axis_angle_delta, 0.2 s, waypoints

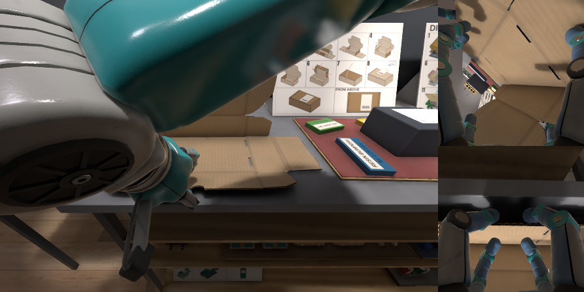R 351 75 33, 55 0 -83, 58 72 38, 40, tips 0 -27 123, 27 0 123, 0 27 124, -27 0 124. L 466 153 69, -15 -74 -65, -6 66 -74, 126, tips 0 77 120, 78 0 120, 0 -78 120, -78 0 120. Base. Head 0 36. Camera 163 0 241, 81 0 -58, 0 -100 0

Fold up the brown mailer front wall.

right position: 2.0 0.0 1.9; rotation: 0.00 1.00 0.00 6.5; gripper: 4.0; thumb: 0.0 0.0 0.0; index: 0.0 0.0 0.0; middle: 0.0 0.0 0.0; ring: 0.0 0.0 0.0
left position: -0.2 -0.2 -1.1; rotation: -0.95 0.30 -0.11 1.4; thumb: 0.0 0.9 -0.4; index: 0.0 0.0 0.0; middle: 0.0 0.0 0.0; ring: 0.4 0.0 0.2
base: 0.0 0.0 0.0
head: 0.1 -0.1
